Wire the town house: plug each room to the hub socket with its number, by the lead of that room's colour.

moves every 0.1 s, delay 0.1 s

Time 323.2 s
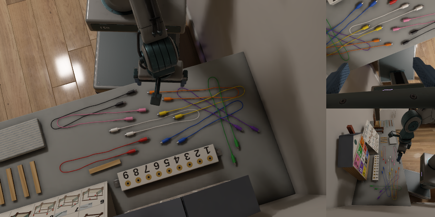C578 R500759322499600500400499503110e472669400

hold
R501500501497500500500
R504499501493499500460
R509501501486498501460
R516503498478496502460
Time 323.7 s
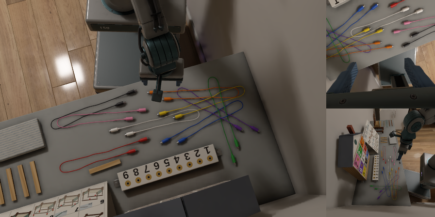C578 R502759322499599486400499502056e471668405

R526508493473495502460
R534513487471495502478
R542519479474494501500
R547525473479493500500
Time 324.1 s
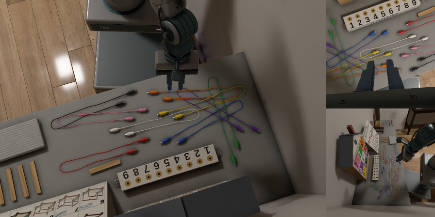C578 R517765316499587451400495494020e473668408

R548529469486493499500
R548533466491494499500
R547534463495495499500
R546535461497495498500
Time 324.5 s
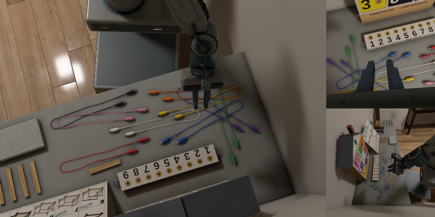C578 R534777304504581442401495487020e485673389

R544536460499495498500
R543536461500495498500
R539537462501496498500
R533537464501497498500
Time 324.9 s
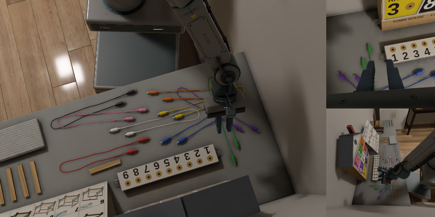C578 R554794287511582443402499480020e499686370

R525534470501497499500
R517530477
R509523485
R504516491
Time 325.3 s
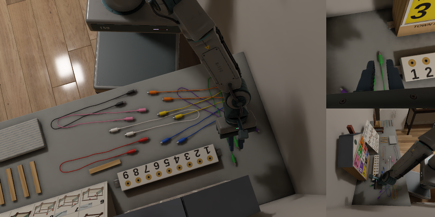C578 R560805279513582444403500477020e506697359

R501509496
hold
hold
hold
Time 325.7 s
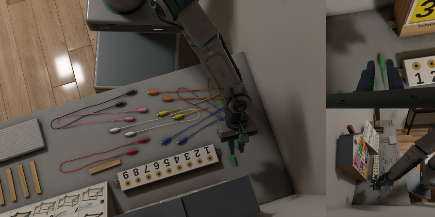C578 R560807279513582444403500477020e508699358

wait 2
R500505499500499500500
R500511497
R501522495500498500500
R502528493500497499500
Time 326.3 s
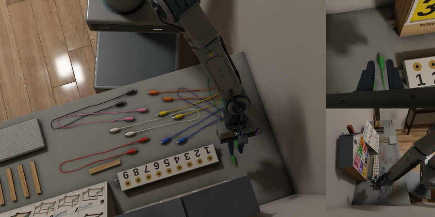C578 R560813277514582444403500475020e510701357

R502532493500497500500
R502530493500498500500
R502525495500498500500
R501518497
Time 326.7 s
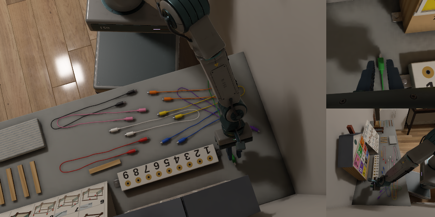C578 R561825275516582445404500472020e516709354

R500510498
R500506499
hold
R500501500
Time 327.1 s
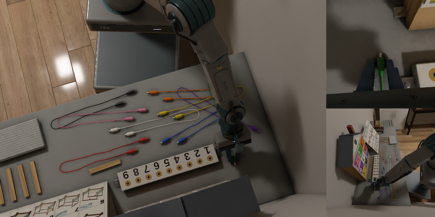C578 R561827274516582445404500472020e518712354

hold
R500500500500500500480
hold
hold
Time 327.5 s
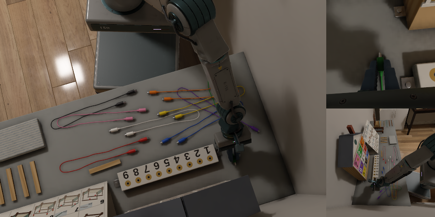C578 R561827274516582445404500472011e519712354

hold
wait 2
R500496500
R499492500
R499486500501502498500
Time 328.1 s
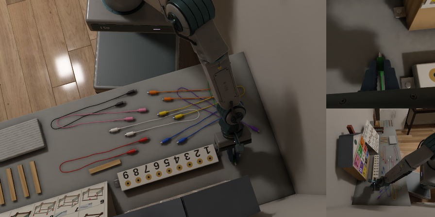C578 R561825274516582445404500472011e517711354

R498482500502504495500
R497479501505509489500
R496478501508513483500
R494480500511519477500
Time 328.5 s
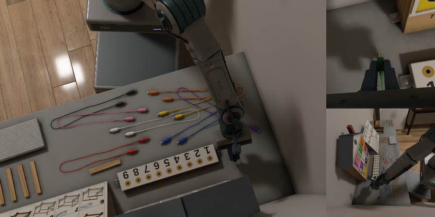C578 R560816275523583449403519488011e509705353

R493483500514522473500
R493485500516525471500
R492486500517526471500
R492487500517527471500
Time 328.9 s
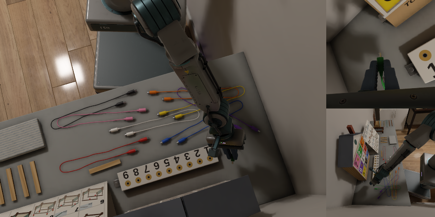C578 R557810274539581455421554529011e493701348

R492487500517527471500
R492487500517527471500
R491487499516528471500
R490487499515529472500
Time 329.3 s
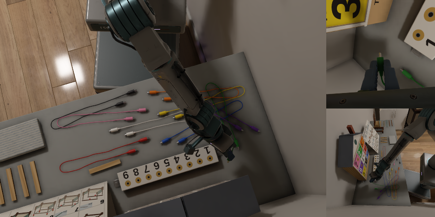C578 R554805274551573455461566563011e480700346

R489488499514529472500e487494503
R488487498513529472500e491493505
R486488497513530472500
R484489497512531473500
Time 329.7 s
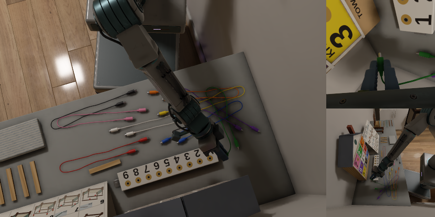C578 R548799273557559443525553581011e475697348

R482491497512532474500
R480492498512533476500
R478494498512534478500
R478499499512535480500
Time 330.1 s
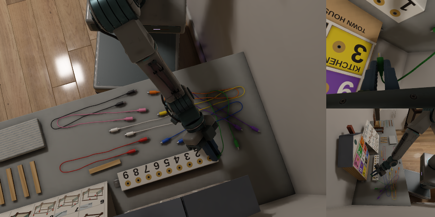C578 R541796273547553429569528567011e475694350

R478504499512533483500e517494509
R480512500511528487500e517499504
R485518500509522491500
R490523500506515495500
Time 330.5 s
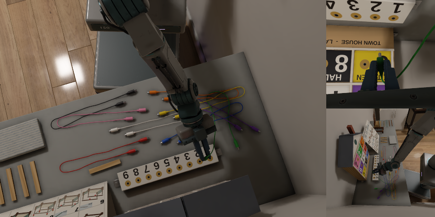C578 R533802272526557422594502533011e481694352

R495523500503508497500
R497518500501504499500
R499512500
hold
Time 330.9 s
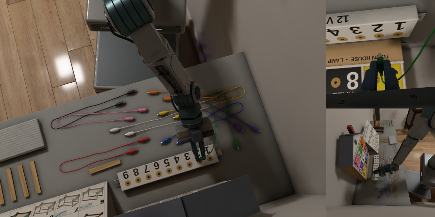C578 R532808273522558422596500528011e483698348

hold
R500500500
hold
hold
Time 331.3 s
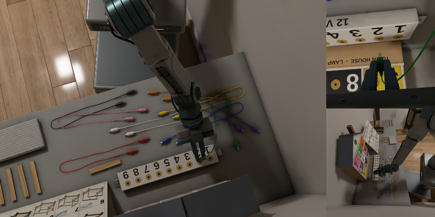C578 R532809272522558422596500528011e483699347

R500503500
R500507499
R501512498
R501514497
